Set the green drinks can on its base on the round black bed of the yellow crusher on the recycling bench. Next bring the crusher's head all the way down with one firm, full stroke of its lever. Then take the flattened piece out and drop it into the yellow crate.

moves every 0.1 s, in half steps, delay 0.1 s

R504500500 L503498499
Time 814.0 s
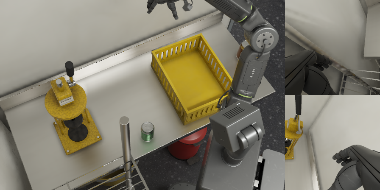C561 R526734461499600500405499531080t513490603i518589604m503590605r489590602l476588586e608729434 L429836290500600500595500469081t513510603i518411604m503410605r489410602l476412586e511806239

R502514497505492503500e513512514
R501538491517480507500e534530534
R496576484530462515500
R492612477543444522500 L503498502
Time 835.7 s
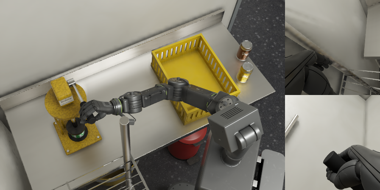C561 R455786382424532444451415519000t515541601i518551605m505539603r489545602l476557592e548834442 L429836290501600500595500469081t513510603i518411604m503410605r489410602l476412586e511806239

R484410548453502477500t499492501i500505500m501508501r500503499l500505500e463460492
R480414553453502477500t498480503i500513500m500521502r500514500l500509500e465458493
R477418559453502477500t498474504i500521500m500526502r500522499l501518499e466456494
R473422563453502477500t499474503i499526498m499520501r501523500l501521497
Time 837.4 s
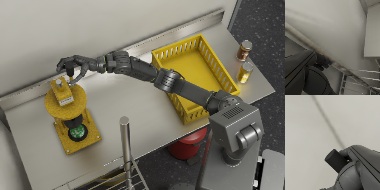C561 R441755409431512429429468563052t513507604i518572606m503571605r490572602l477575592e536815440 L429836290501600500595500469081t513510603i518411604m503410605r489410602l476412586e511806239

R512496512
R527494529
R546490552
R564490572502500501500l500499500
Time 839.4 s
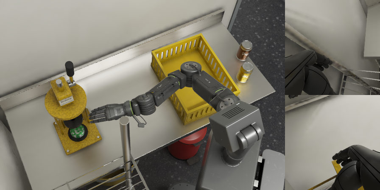C561 R465832398431569519432446449080t513490603i518588605m503588605r489589602l477586587e562830455 L429836290500600500595500469081t513510603i518411604m503410605r489410602l476412586e511806239

R460660461562504485500
R454660471557508482500
R448660479552512479500
R444660486546516476500e439536407
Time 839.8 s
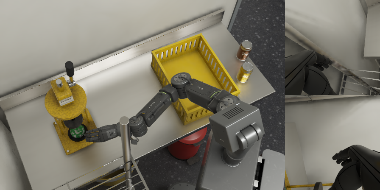C561 R457859393438565545427473438080t513490603i518588605m503588605r489589602l477586587e553838443 L429836290500600500595500469081t513510603i518411604m503410605r489410602l476412586e511806239

R441654498539518476500e441528406
R442640512531516479500
R445620531522512483500
R449596544513508489500
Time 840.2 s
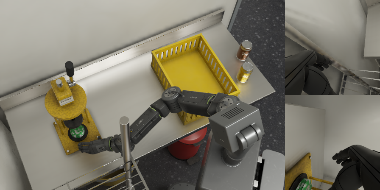C561 R448883395451561563419496441080t513490603i518588605m503588605r489589602l477586587e544842428 L429836290501600500595500469081t513510603i518411604m503410605r489410602l476412586e511806239

R456572551506506494500
R467548548
R479528536
R490514522
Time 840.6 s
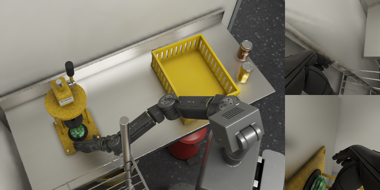C561 R441893402454560566418500443080t513490603i518588605m503588605r489589602l477586587e542842423 L429836290500600500595500469081t513510603i518411604m503410605r489410602l476412586e511806239

hold
hold
hold
R494504515
R483512529
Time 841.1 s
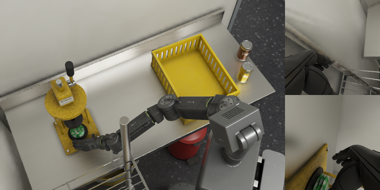C561 R441894403454560566418500443080t513490603i518588605m503588605r489589602l477586587e541842422 L429836290501600500595500469081t513510603i518411604m503410605r489410602l476412586e511806239

R472518544
R467522553
R466520554
R471514550
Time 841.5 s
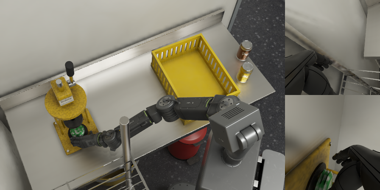C561 R436898410455560566418500443080t513490603i518588605m503588605r489589602l477586587e538841419 L429836290500600500595500469081t513510603i518411604m503410605r489410602l476412586e511806239

R476508541
R483504534
R490502522
hold
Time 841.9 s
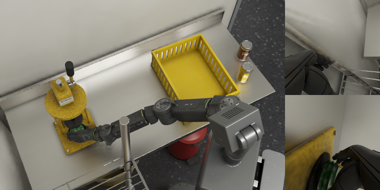C561 R431900417455560566418500443080t513490603i518588605m503588605r489589602l477586587e535839415 L429836290500600500595500469081t513510603i518411604m503410605r489410602l476412586e511806239

hold
Rt500506501i500497501m500497500r500497500l500498501
Rt500512501i500492501m500491500r500491500l500493503
Rt500515501i500488501m500488500r500487500l500490505
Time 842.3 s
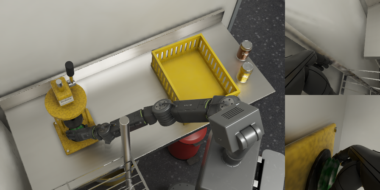C561 R430900418455560566418500443076t513496605i518585606m503585605r490586602l477583589e535839414 L429836290501600500595500469081t513510603i518411604m503410605r489410602l476412586e511806239

Rt500512500i500490500m500488500r500487500l500488503
Rt500510500i500491499m500488500r500487500l499495501
Rt500503500i500501500m501500500r500497500l500501500
Rt500512500i500498501m501500500
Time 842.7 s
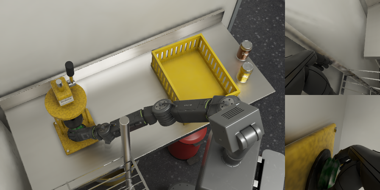C561 R430900418455560566418500443059t513503605i518576605m503575605r489571602l477572592e535839414 L429836290501600500595500469081t513510603i518411604m503410605r489410602l476412586e511806239

Rt500521499i500494501m500498500
Rt501521498i499490500m500494499
Rt501520498i499487500m500491499r500499500l500498500
Ri499486500m500490499r500498500
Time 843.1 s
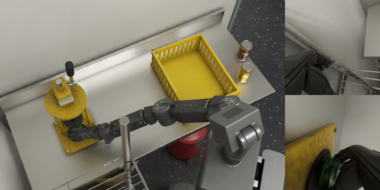C561 R430900418455560566418500443058t513507605i518578606m503578605r489574602l477575592e535839414 L429836290501600500595500469081t513510603i518411604m503410605r489410602l476412586e511806239

hold
hold
hold
R504496500
hold
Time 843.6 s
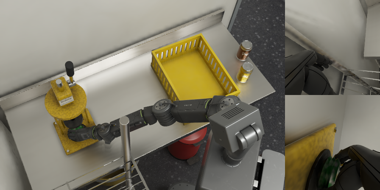C561 R430900418455560566418500443058t513507605i517578606m503577605r489573602l477574591e535839415 L429836290501600500595500469081t513510603i518411604m503410605r489410602l476412586e511806239

hold
hold
R509480492
R518464481
R537460457e520502549
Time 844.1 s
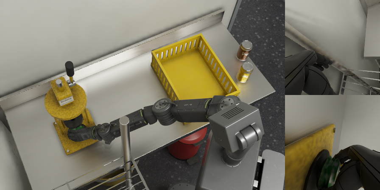C561 R431898416455560566418500443058t513507605i517578606m503577605r489573602l477574591e536839417 L429836290501600500595499469081t513510603i518411604m503410605r489410602l476412586e511806239

R554468434
R571474421
R582476423
R596474459497498501500t500520497i500487500
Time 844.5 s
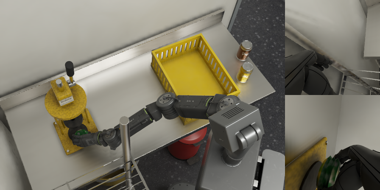C561 R441893405454560566418500443058t513507605i517577606m503577605r489573602l477574591e542841425 L429836290501600500595499469081t513510603i518411604m503410605r489410602l476412586e511806239

R607470502494496503500
R619468551491494504500e591496613
R627466583488494505500e608480625
R632462600488494505500
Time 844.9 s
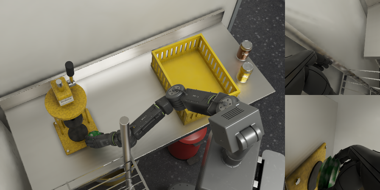C561 R459888408451562561420495441058t513506604i518577605m503577605r489572602l477574591e556842441 L429836290501600500595499469081t513510603i518411604m503410605r489410602l476412586e511806239

R631458604489494503500
R630454603488492500500
R630452603487492499500
R630450603485492498500
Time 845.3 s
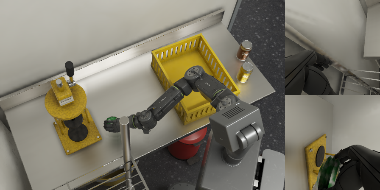C561 R483880427448566554423490437058t513506604i518577605m503577605r489572602l477574591e578833460 L429836290501600500595500469081t513510603i518411604m503410605r489410602l476412586e511806239

R630446603486494496500
R629442600485494494500
R629442600484494491500
R628440598483492490500
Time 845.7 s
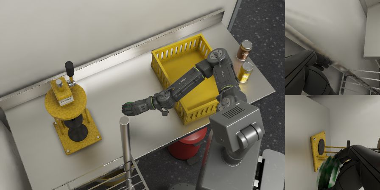C561 R501872441448571547425487436058t513506604i518577605m503577605r489572602l477574591e601813470 L429836290501600500595500469081t513510603i518411604m503410605r489410602l476412586e511806239

R629440596482492487500
R632442595481492484500
R632444595481494482500
R636448596478494478500
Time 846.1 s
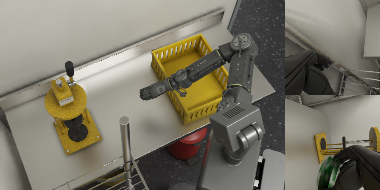C561 R522862456452580537427486434058t513506604i518577605m503577605r489572602l477574591e620789468 L429836290500600500595500469081t513510603i518411604m503410605r489410602l476412586e511806239

R637454594476494474500
R640464593474494469500e523380456
R641476591474494464500
R642492590472496461500
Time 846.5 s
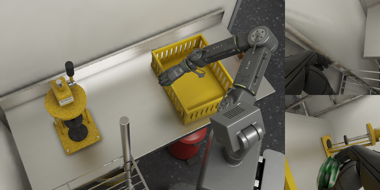C561 R545857471464590523427488433058t513506604i518577605m503577605r489572602l477574591e628769460 L429836290500600500595500469081t513510603i518411604m503410605r489410602l476412586e511806240

R641508584471496455500
R636526577471498455500
R623542567474498457500
R599564553480500463500
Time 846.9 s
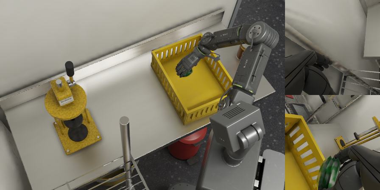C561 R568860483486599507426495433058t513506604i518577605m503577605r489572602l477574591e623764460 L429836290500600500595500469081t513510603i518411604m503410605r489410602l476412586e511806240

R574584536485500470500
R545596522490500481500
R526596511
R512582503
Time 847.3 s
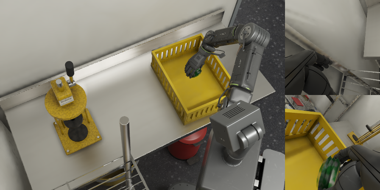C561 R577875488499600500426499433058t513506604i518577605m503577605r489572602l477574591e618775466 L429836290500600500595500469081t513510603i518411604m503410605r489410602l476412586e511806240

R507562500
R503536499
hold
R501504498
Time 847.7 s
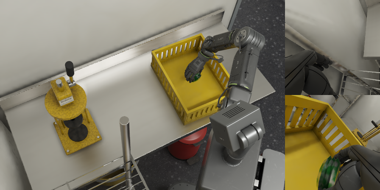C561 R578883488500600500426500433058t513506604i518577605m503577605r489572602l477574591e618782468 L429836290500600500595500469081t513510603i518411604m503410605r489410602l476412586e511806240

hold
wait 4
R500498496
hold
hold
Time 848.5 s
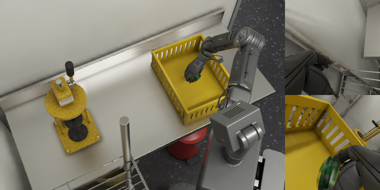C561 R578883488500600500426500433058t513506604i518577605m503577605r489572602l477574591e618782468 L429836290500600500595500469081t513510603i518411604m503410605r489410602l476412586e511806240

R501500498
hold
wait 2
Rt500511500i499494501m501496500
Rt500501500i500499500m500499500r500499500
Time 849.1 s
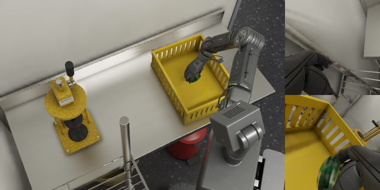C561 R577883488500600500426500433058t513506604i518577605m503577605r489572602l477574591e618782468 L429836290500600500595500469081t513510603i518411604m503410605r489410602l476412586e511806240

Rt500499500i500501500m500501500r500501500l500501500
Rt500499500i500502500m500502500r500502500
Rt500499500i500502500m500503500r500503500
Rt500498500i500503500m500503500r500504500l501501500
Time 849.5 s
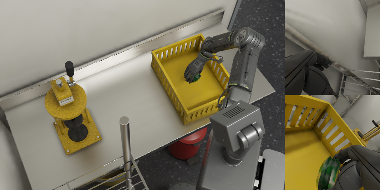C561 R577883488500600500426500433062t513504604i518579606m503579605r489574602l477575591e618782468 L429836290500600500595500469081t513510603i518411604m503410605r489410602l476412586e511806240

Rt500490500i500507500m500507500r500510500l500508497
Rt500491500i500505500
Ri500502500m500502500l499507497
Ri500498500
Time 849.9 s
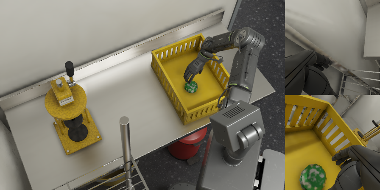C561 R577883488500600500426500433077t513495605i518586605m503585605r489583602l477581589e618782468 L429836290500600500595500469081t513510603i518411604m503410605r489410602l476412586e511806240

R501488498t500496499i500503499m500503500r500505500l499505497
R501468498t500496499
R501440498
R503412499
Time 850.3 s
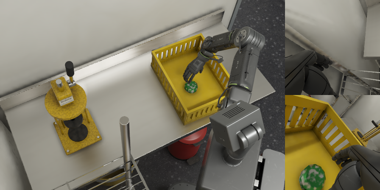C561 R577881488500600500426500433080t513492604i518588605m503588605r489588602l477584588e618778467 L429836290500600500595500469081t513510603i518411604m503410605r489410602l476412586e511806240

R503394499
R503384499
R501386498
R501398498
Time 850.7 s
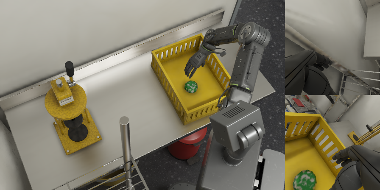C561 R577864488500600500426500433080t513491603i518588604m503588605r489588602l477584588e619765462 L429836290500600500595500469081t513510603i518411604m503410605r489410602l476412586e511806240

R503416499
R503436499
R502458501
hold
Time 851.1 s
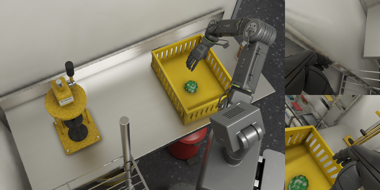C561 R577849488500600500426500433080t513491603i518588604m503588605r489588602l477584588e620757458 L429836290500600500595500469081t513510603i518411604m503410605r489410602l476412586e511806240

R501492498
hold
hold
R503498499
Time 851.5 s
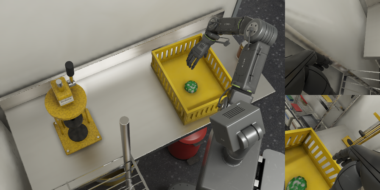C561 R577848488500600500426500433080t513491603i518588604m503588605r489588602l477584588e620756457 L429836290500600500595500469081t513510603i518411604m503410605r489410602l476412586e511806240

hold
hold
hold
hold
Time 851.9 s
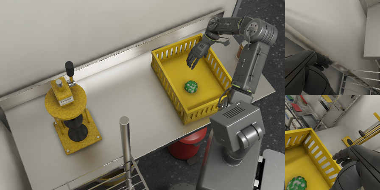C561 R577848488500600500426500433080t513491603i518588604m503588605r489588602l477584588e620756457 L429836290500600500595500469081t513510603i518411604m503410605r489410602l476412586e511806240

hold
hold
hold
hold
